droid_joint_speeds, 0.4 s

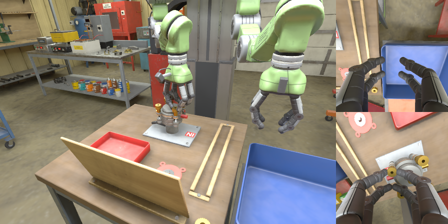R joints -35 -18 86 38 130 134 -85, 429 45 957, 0 0 -100, -34 -94 -1, 17, tips 19 -16 147, 18 17 147, -18 7 143, -18 -7 143. L joints 19 -8 65 62 105 165 -5, 482 337 980, 0 0 -100, 0 100 0, 32, tips 18 24 146, 18 -24 146, -18 -24 146, -18 24 146. Torso joints 762. Base. Camera 975 296 1251, -78 -42 -47, -45 89 -5

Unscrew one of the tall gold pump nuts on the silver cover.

[-0.01, 0.13, -0.20, 0.13, -0.07, 0.11, 0.82, 0.84, 0.000, -0.023, 0.006, -0.003, 0.027, 0.009, 0.000, 0.007, 0.001, 0.000, -0.007, -0.001, 0.00, 0.01, -0.01, 0.00, 0.00, 0.00, 0.00, 0.75, 0.000, 0.000, 0.000, 0.000, 0.000, 0.000, 0.000, 0.000, 0.000, 0.000, 0.000, 0.000, 0.000, 0.000, 0.000, 0.000]
